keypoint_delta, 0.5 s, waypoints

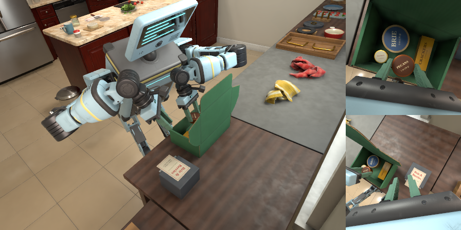R -69 536 602, 50 86 1, 1 1 -100, 24. L 31 702 835, 25 95 -17, -57 0 -82, 57. Base. Camera 803, -6 64 77, 99 10 0

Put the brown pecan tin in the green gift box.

R500500500 L497562501503500503498500496 B500500500
